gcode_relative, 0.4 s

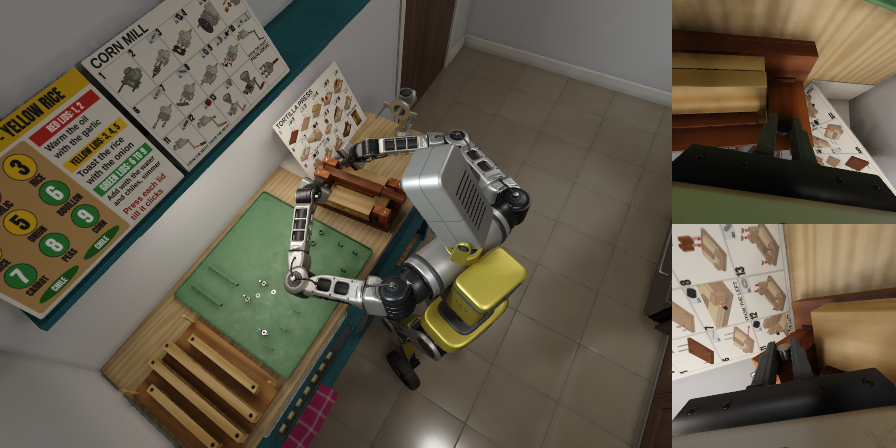R 657 -12 114, 64 30 -70, -64 -30 -71, 19. L 604 101 112, 48 -56 -68, 87 42 26, 18. Base. Camera -167 470 1279, 44 -23 -87, -59 -80 -9

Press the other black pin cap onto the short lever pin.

T1 G91 G1 X0.4 Y-0.4 Z0.3 A-0.4 B0.1 C0.3 S33.7
T2 G91 G1 X-0.2 Y0.2 Z0.5 A-0.1 B-0.1 C0.1 S30.5
